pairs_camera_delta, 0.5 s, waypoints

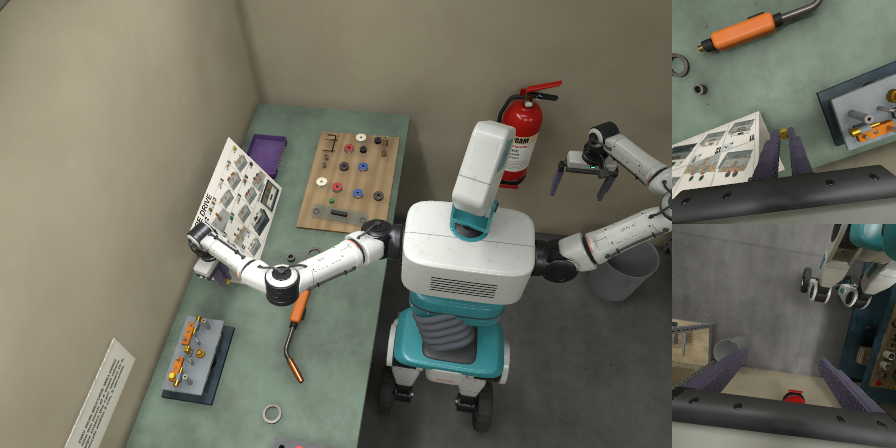R 751 -96 1692, 7 57 82, -98 -11 17, 128. L -352 178 1716, 9 56 82, -40 77 -49, 16. Base. Camera 1600, -7 -57 -82

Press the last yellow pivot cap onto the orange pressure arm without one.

R: position x=+0 y=+0 z=+0 rotation rx=+0.0 ry=+0.1 rz=+0.0 | L: position x=-83 y=+83 z=-62 rotation rx=-1.3 ry=-6.7 rz=-8.7 grip=-16 | base forward=+0 left=+0 turn_left=+0.0
